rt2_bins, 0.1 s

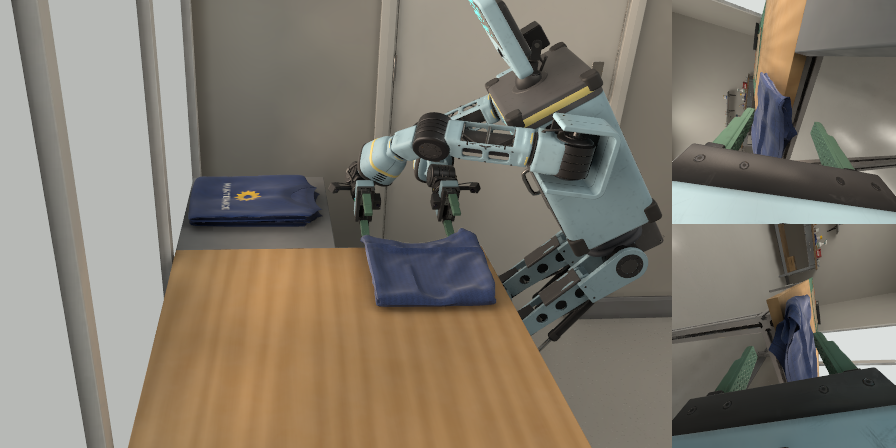R 326 173 19, -8 96 -26, -2 26 97, 80. L 559 193 21, -8 96 -25, 2 -25 -97, 79. Base. Camera 633 1889 874, 0 -89 -45, -100 -2 3

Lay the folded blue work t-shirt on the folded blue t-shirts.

0 128 129 128 128 128 128 69 128 129 128 128 128 128 71 128 128 128
